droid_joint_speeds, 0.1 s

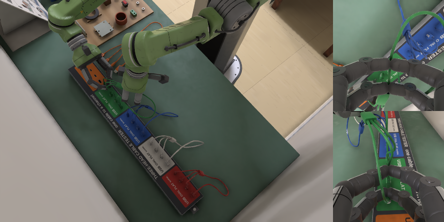R joints 11 8 43 29 94 -99 23, 599 -72 69, 22 86 -46, 97 -25 -1, 0, tips 19 -4 144, 18 5 145, -18 3 145, -18 -6 145. L joints -16 12 51 46 137 132 -1, 577 30 128, 5 -10 -99, 88 48 0, 0, tips 18 8 131, 18 -5 131, -18 -6 131, -18 7 131. Torso joints 735. Base. Camera 856 308 980, -32 -17 -93, -61 79 6

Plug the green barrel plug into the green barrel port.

[0.00, 0.00, 0.00, 0.00, 0.00, 0.00, 0.00, 0.68, 0.000, -0.132, 0.017, 0.000, 0.151, 0.054, 0.000, 0.108, 0.033, 0.000, -0.111, 0.036, 0.00, 0.00, 0.00, 0.00, 0.00, 0.00, 0.00, 1.00, 0.000, 0.000, 0.000, 0.000, 0.000, 0.000, 0.000, 0.000, 0.000, 0.000, 0.000, 0.000, 0.000, 0.000, 0.000, 0.00]
